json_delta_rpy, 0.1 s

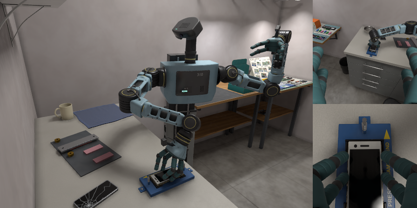R 548 -253 911, 19 -52 -83, -94 -33 0, 44, tips 19 -30 131, 19 30 131, -19 32 131, -19 -33 131. L 290 301 1330, 55 -78 -29, -81 -58 4, 112, tips 19 66 131, 19 -66 131, -19 -66 131, -19 66 131. Base. Camera 1184 -394 1440, -92 16 -35, 17 98 -1

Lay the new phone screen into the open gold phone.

{"right": {"grip": 0.51, "thumb": {"thumb_x": 0.0, "thumb_y": -11.8, "thumb_z": 0.0}, "index": {"index_x": 0.0, "index_y": 7.9, "index_z": -0.2}, "middle": {"middle_x": 0.0, "middle_y": 37.0, "middle_z": 9.0}, "ring": {"ring_x": 0.0, "ring_y": -37.0, "ring_z": 9.0}}}
